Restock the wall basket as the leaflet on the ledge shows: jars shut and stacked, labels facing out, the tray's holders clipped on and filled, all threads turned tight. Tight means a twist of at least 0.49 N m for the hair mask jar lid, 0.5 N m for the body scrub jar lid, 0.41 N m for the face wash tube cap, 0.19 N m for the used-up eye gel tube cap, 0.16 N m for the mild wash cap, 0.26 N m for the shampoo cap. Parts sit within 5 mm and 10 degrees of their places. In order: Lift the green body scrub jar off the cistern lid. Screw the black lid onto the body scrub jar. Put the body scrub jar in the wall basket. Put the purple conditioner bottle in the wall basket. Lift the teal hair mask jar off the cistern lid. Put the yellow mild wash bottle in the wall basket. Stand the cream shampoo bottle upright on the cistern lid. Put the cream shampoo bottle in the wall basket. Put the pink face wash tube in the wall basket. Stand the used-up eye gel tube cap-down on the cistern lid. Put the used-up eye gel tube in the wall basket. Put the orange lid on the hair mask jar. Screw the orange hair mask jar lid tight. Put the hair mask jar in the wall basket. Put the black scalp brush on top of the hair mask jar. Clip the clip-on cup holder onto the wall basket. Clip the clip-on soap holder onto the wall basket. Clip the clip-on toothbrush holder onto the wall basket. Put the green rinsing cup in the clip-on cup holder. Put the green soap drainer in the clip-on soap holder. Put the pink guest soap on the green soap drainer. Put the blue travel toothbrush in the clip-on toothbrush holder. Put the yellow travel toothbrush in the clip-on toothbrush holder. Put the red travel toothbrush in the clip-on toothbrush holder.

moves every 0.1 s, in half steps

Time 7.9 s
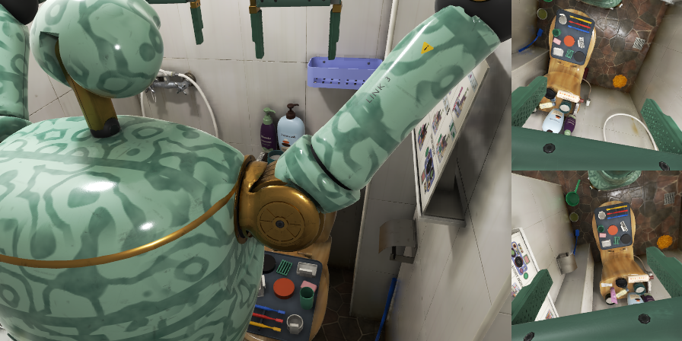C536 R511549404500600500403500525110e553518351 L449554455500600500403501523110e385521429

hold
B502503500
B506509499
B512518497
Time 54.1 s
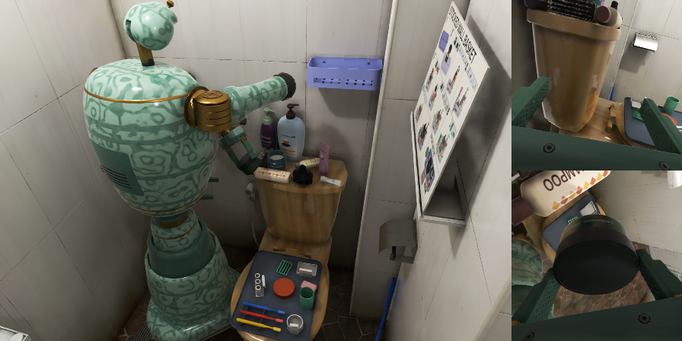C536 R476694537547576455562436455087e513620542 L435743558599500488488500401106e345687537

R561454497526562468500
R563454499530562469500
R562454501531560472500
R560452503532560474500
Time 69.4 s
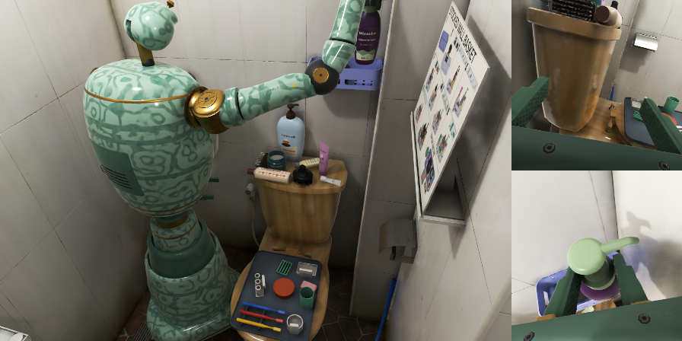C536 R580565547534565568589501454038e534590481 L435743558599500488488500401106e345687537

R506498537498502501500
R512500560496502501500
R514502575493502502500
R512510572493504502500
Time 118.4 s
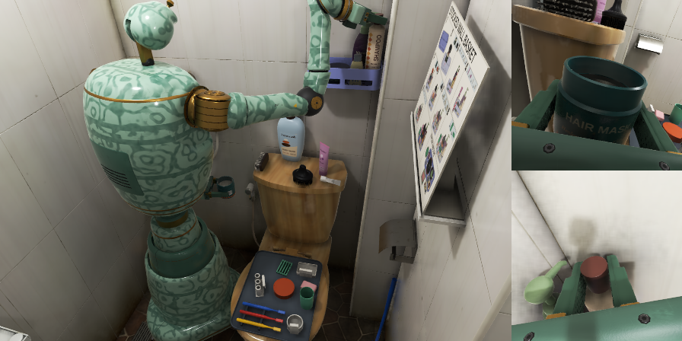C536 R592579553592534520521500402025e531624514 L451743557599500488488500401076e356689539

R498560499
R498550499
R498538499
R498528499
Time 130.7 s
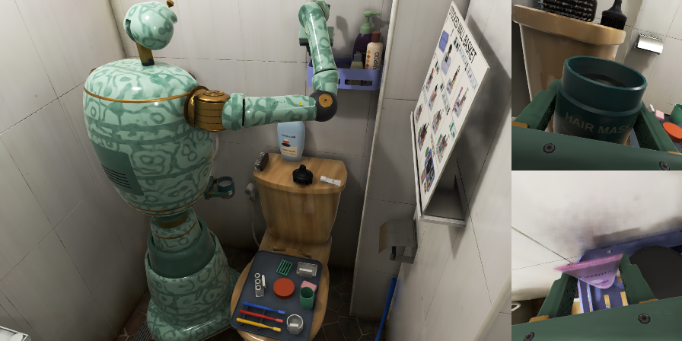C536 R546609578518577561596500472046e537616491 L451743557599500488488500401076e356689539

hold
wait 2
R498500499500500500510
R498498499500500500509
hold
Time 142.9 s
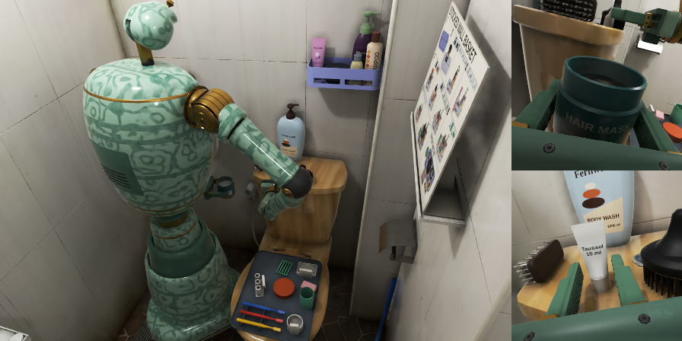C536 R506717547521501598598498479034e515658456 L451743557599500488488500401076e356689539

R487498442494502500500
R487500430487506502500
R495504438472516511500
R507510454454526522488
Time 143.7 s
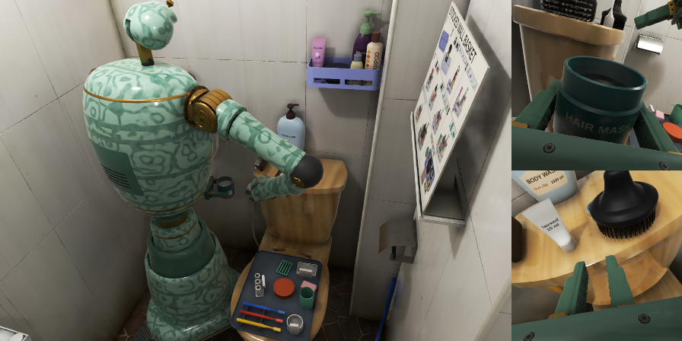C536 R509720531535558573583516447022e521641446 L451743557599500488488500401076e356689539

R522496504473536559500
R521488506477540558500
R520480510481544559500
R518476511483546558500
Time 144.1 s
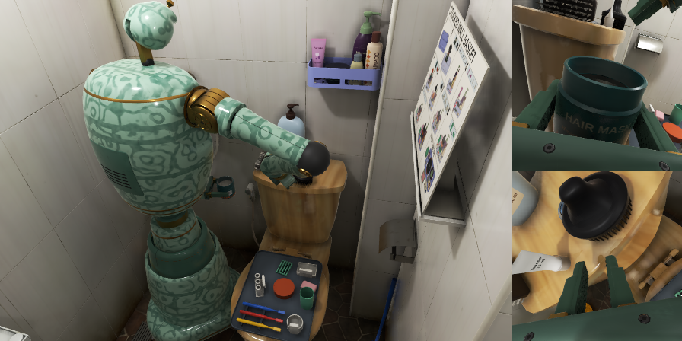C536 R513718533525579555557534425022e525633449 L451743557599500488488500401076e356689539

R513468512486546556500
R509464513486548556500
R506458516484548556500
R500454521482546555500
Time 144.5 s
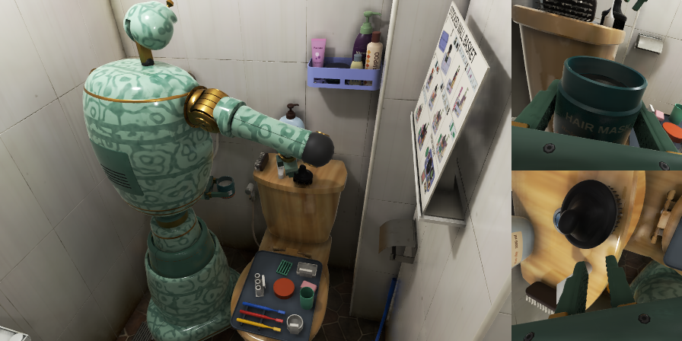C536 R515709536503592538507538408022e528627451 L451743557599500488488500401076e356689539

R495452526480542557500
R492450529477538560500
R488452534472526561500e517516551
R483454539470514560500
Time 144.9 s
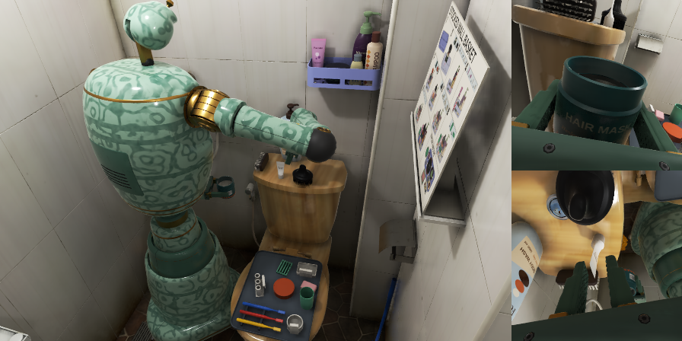C536 R514700542475593526474519405022e531628458 L451743557599500488488500401076e356688539

R484464535476504547500
R489478524485498531500
R493490510493498517500
R497496503
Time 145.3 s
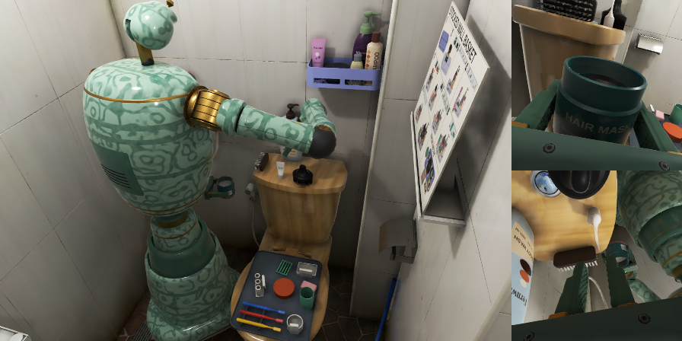C536 R511694547453587515471500404022e533632468 L451743557599500488488500401076e356688539

R498500499
hold
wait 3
R501502498
hold
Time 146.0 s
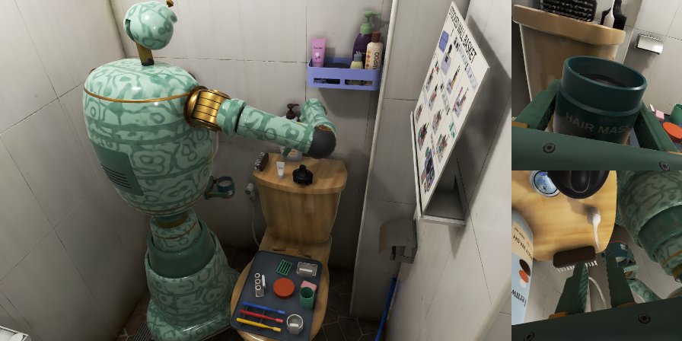C536 R511694547452587515471500404022e533633468 L451743557599500488488500401076e356688539

hold
hold
R492510500498498499500
R485522502
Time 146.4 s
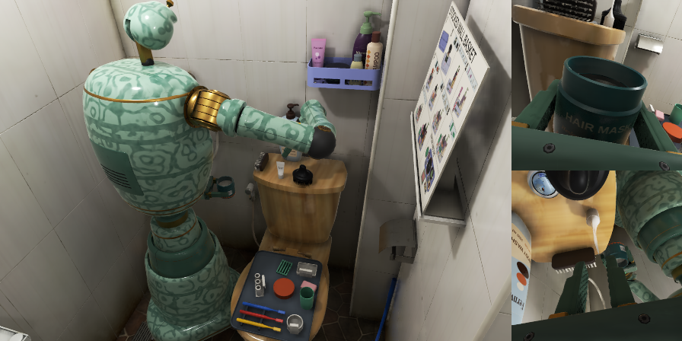C536 R510696547452587514471499404022e533633468 L451743557599500488488500401076e356688539

R478532504498498501500
R478536504
R478536504
R482532505500498500500
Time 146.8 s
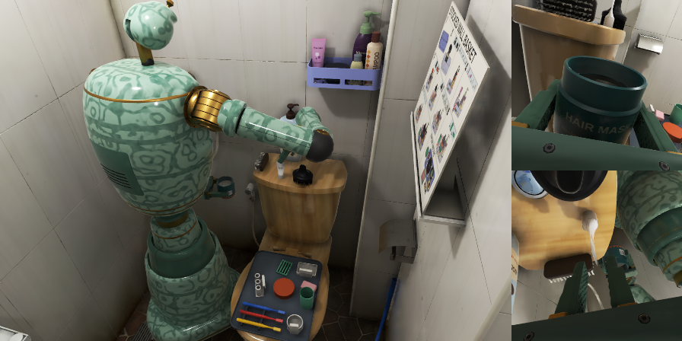C536 R506703548452587513472498404022e532637471 L451743557599500488488500401076e356688539

R484524504
R487518502
R494510500
hold
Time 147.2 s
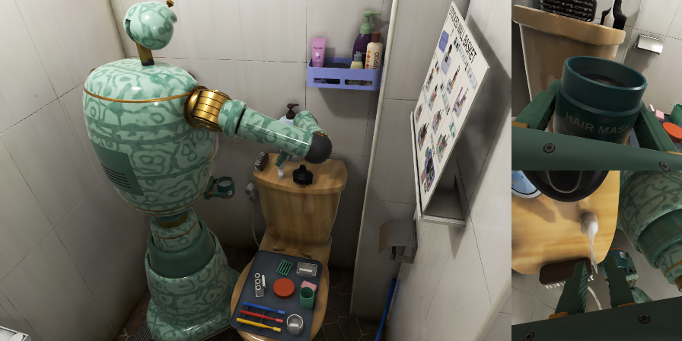C536 R504707549451587512473498404022e531640472 L451743557599500488488500401076e356688539

hold
R500500500500500500478
hold
hold
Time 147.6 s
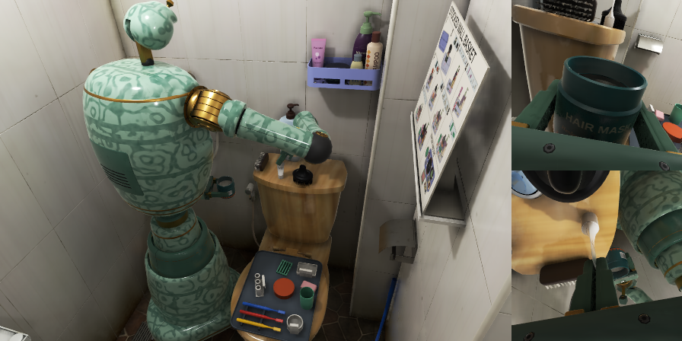C536 R504707549451587512473498404002e531640472 L451743557599500488488500401076e356688539

R498498499
hold
hold
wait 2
R500480500
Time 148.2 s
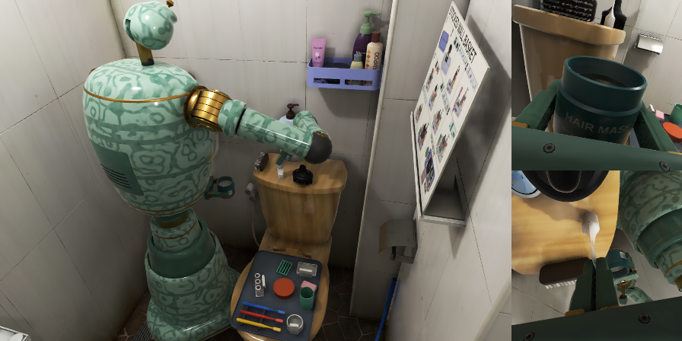C536 R504707549451587512473498404002e531640472 L451743557599500488488500401076e356688539

R499458498495502496500
R499444489474508488500
R497438482454516478500
R499438481444522469500
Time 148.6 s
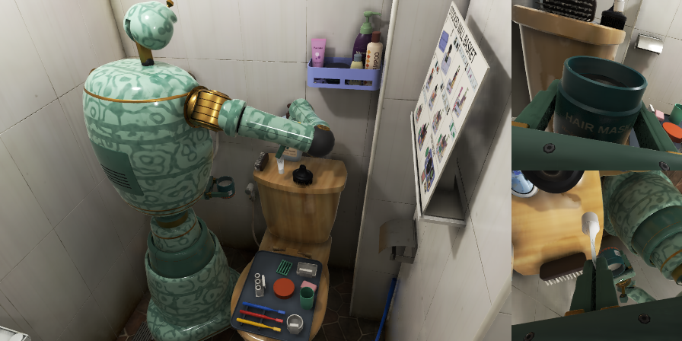C536 R504697547459591500466485407002e533635475 L451743557599500488488500401076e356688539

R503442482444528463500
R508444486447536460500
R512444489454542458500
R515446492461546455500
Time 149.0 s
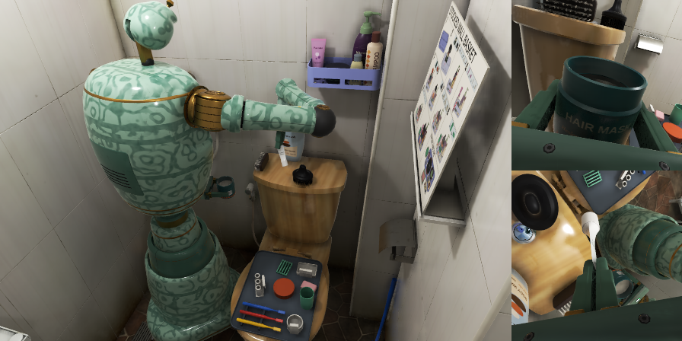C536 R506685544483595472437468429002e536626489 L451743557599500488488500401076e356688539

R516448496467550455500
R518450501478554454500
R521450506486556454500
R523448509492558456500
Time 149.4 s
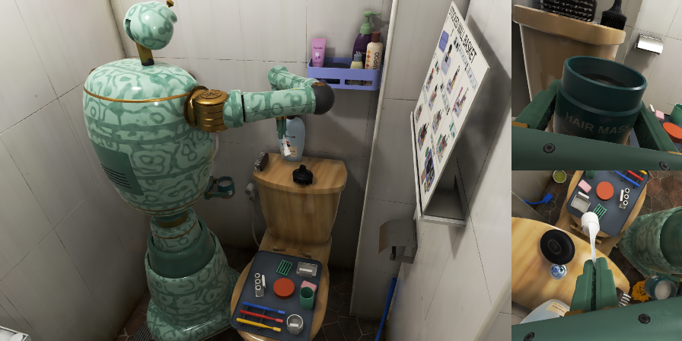C536 R510674544501591459408486465002e536612499 L451743557599500488488500401076e356688539

R523446513500560458500
R524442517510560459500
R523438521516558459500
R522430525521558462500
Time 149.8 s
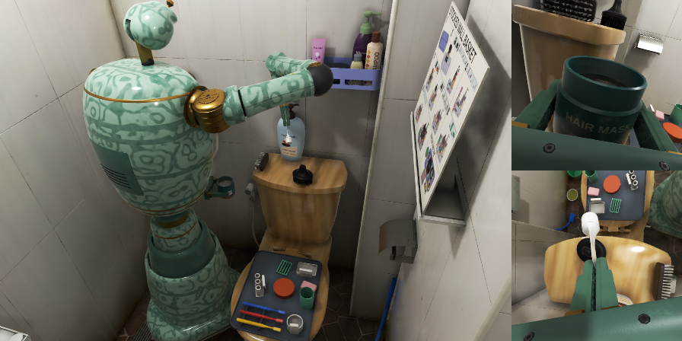C536 R515662547512591461402516508002e534598502 L451743557599500488488500401076e356688539

R519418526529558465500
R517406528536556469500
R514396529539552472500
R512386531543550475500
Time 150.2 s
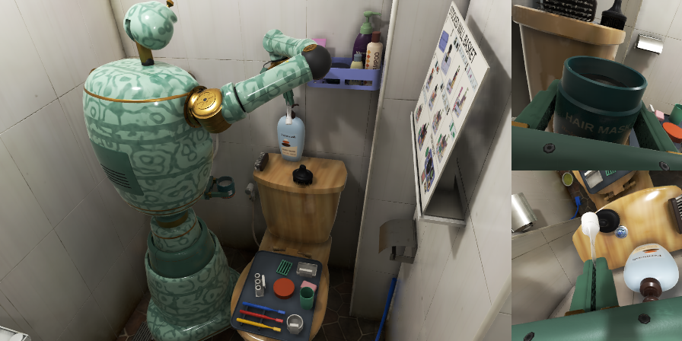C536 R519642554522595478420530552002e532584497 L451743557599500488488500401076e356688539

R510380530545548475500
R511376528546548478500e477446471
R511378526545546482500
R518378526542548483500
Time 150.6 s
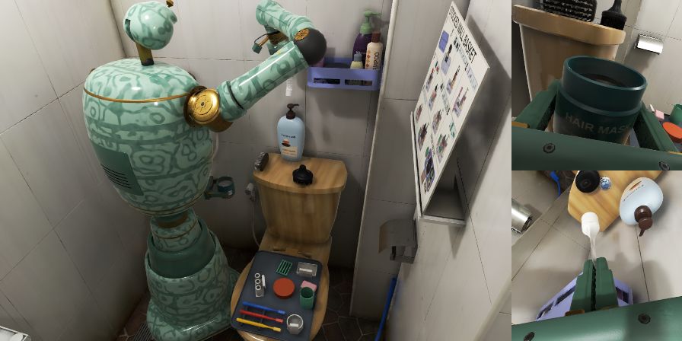C536 R522616560533594501450517585002e526572491 L451743557599500488488500401076e356688539

R526380524540552483500
R540394520532558482500
R556414514524564482500
R571446508512566487500
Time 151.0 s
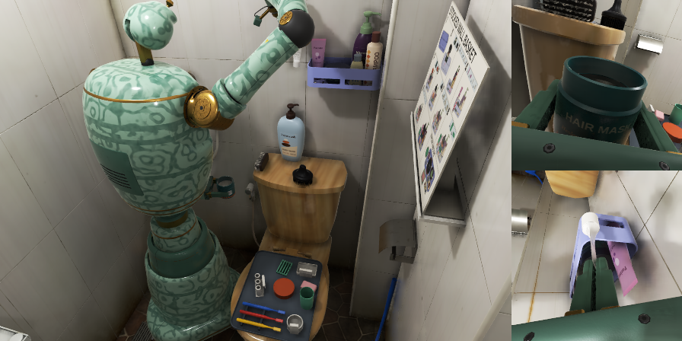C536 R530594564547588506491498600002e518560491 L451743557599500488488500401076e356688539

R574476503500562494500
R561498499494546498500
R540508497494530500500
R518508497496514501500
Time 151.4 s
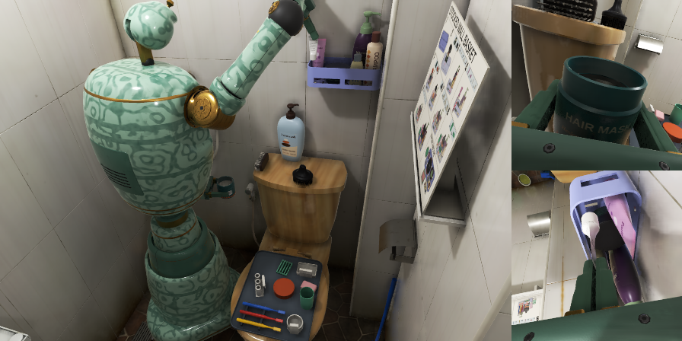C536 R543591565548587487527499596002e513556500 L451743557599500488488500401076e356688539

hold
hold
R500500500500500500500
hold
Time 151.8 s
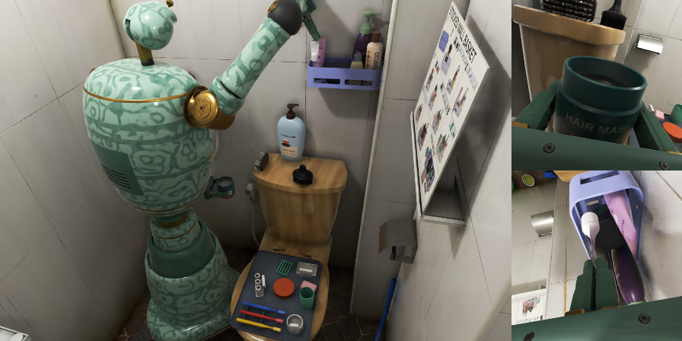C536 R543592564548587486528500596002e512556500 L451743557599500488488500401076e356688539

R501508496
R500522492
R500538492e522520488
R501550496
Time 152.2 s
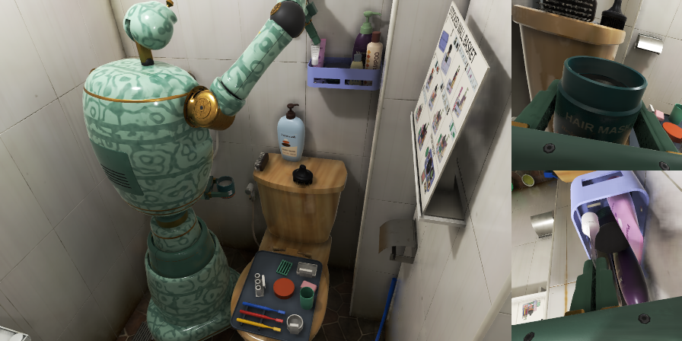C536 R544595564548586486529500596002e515558499 L451743557599500488488500401076e356688539

R502556499
R500558500
R498550499
R498540499
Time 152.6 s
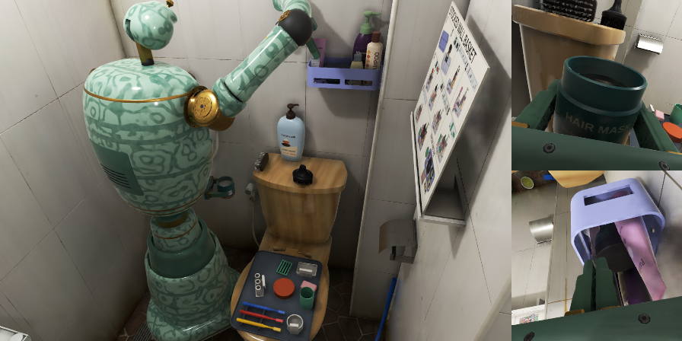C536 R544608563548587486528500596002e519563498 L451743557599500488488500401076e356688539

R498528499
R498522499
R498516499
hold
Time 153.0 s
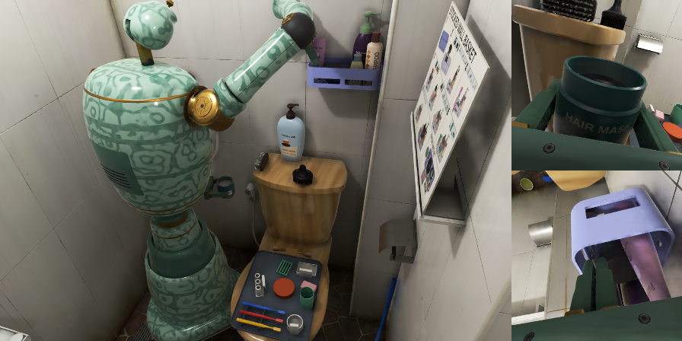C536 R544613563548586486528500596002e521565498 L451743557599500488488500401076e356688539

hold
hold
R500500500500500500500
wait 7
R500500500500500500511
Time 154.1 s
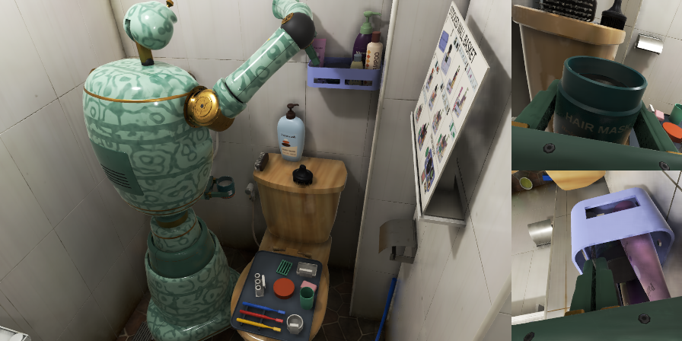C536 R544613563549586486528500596002e520565498 L451743557599500488488500401076e356688539

hold
hold
hold
R496494499
R491482502
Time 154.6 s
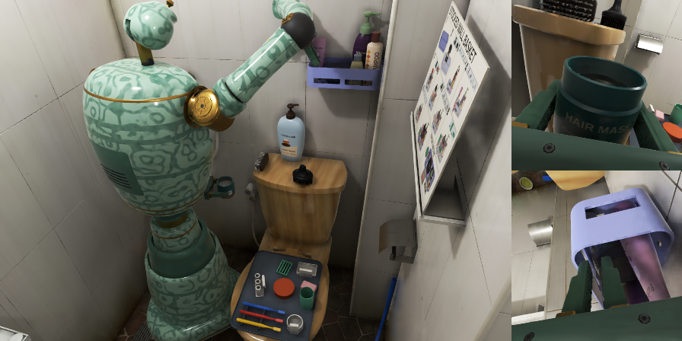C536 R544613563549586486528500596013e520564498 L451743557599500488488500401076e356688539

R482464503499498502500
R469446506499494502500
R458448502499488502500
R443500490498480506500
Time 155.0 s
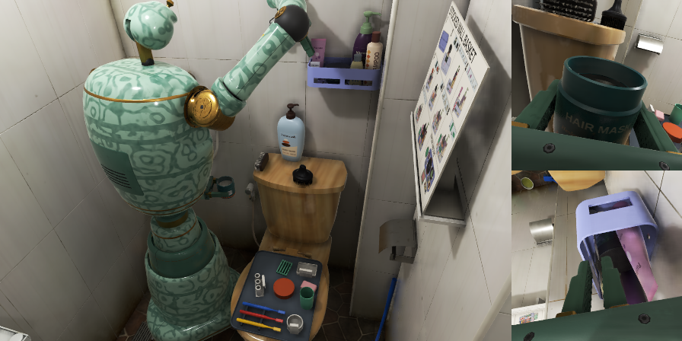C536 R539605565548587487525500597013e516559498 L451743557599500488488500401076e356688539

R434562475497474510540
R441598466496478513540
R449612467495486517540e539546482
R455616468493490519540e540554491
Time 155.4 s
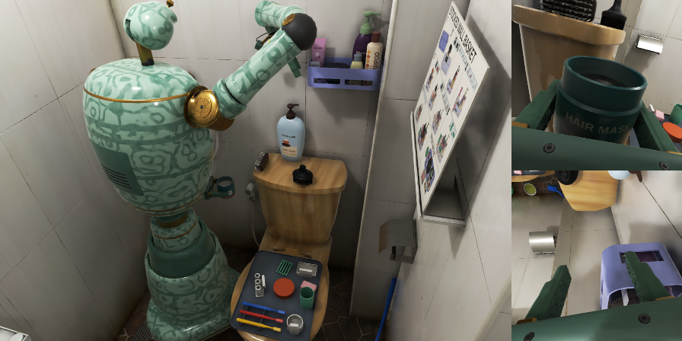C536 R525621558542591493508504600064e522565493 L451743557599500488488500401076e356688539

R461616468492494521539e539558495
R464616465492496521500
R467618463494496521500
R469618464493498523500
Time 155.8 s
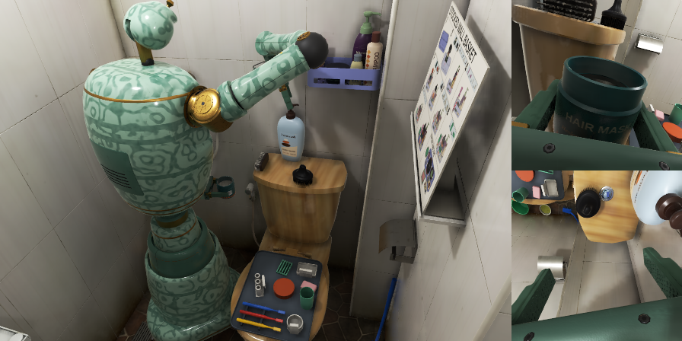C536 R518646551529595489503511599103e529578492 L451743557599500488488500401076e356688539

R471616463493500525500
R474614459493502523500
R475614455493504523500
R476614452493504523500
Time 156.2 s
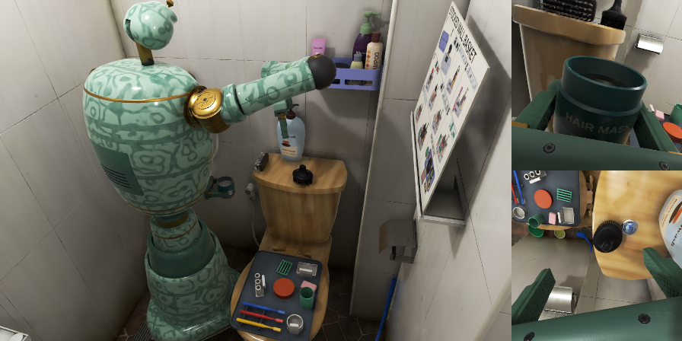C536 R512672542512598483502517599103e535592490 L451743557599500488488500401076e356688539

R479612450496506522500
R480610446498510520500
R484606441499512518500e506584452
R487606438499512516500
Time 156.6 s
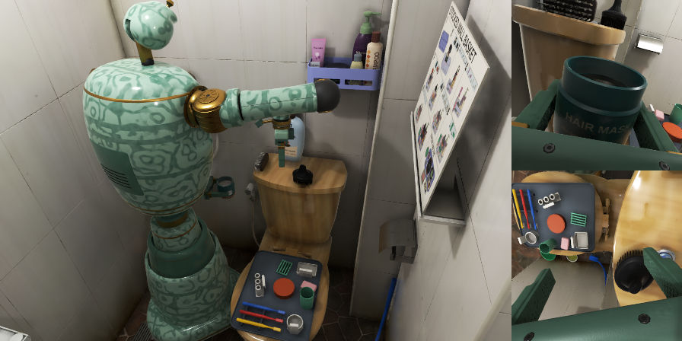C536 R507696531495598480505520598103e537608483 L451743557599500488488500401076e356688539

R488604434502514513500e495570438
R488602434507516510500e491556437
R490600433510516509500e487546442
R492598433510516507500
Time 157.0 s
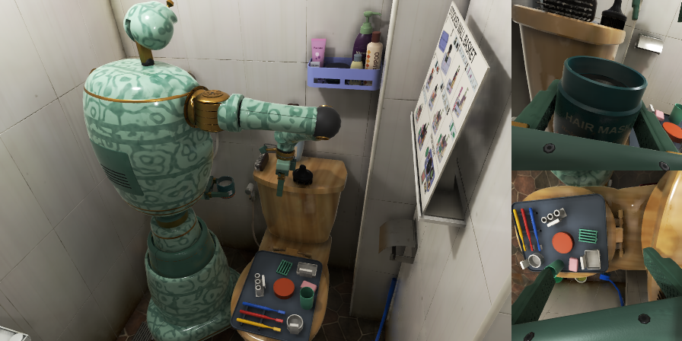C536 R505718517484597484514518597103e536621472 L451743557599500488488500401076e356689539

R494598434513518504500e481540449
R495592438514518502500
R497578447514514502500
R498556464513510499500
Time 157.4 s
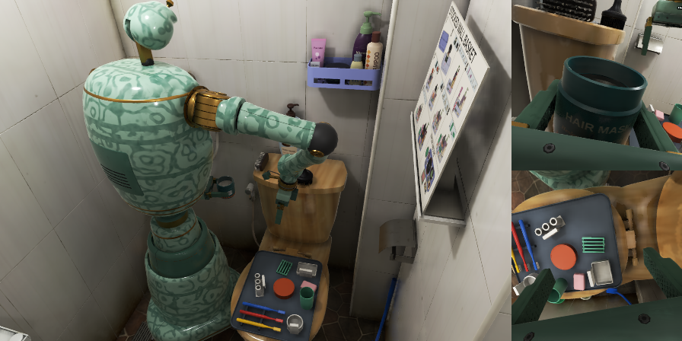C536 R503738504480598495526510596103e533628463 L451743557599500488488500401076e356688539

R500534477509508498500
R501514490
hold
hold
hold
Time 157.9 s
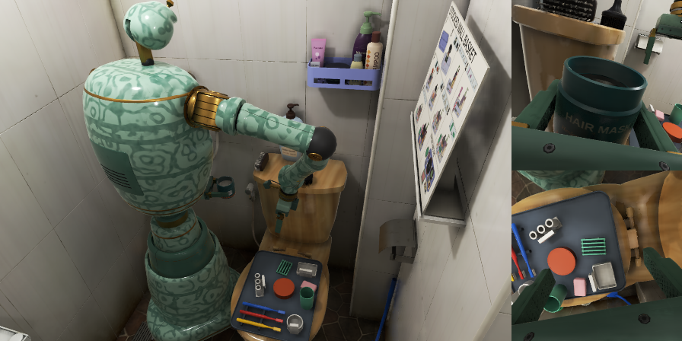C536 R503743501480598500529506595103e532630462 L451743557599500488488500401076e356688539

R498500499
R498500501
R499498502
hold
hold
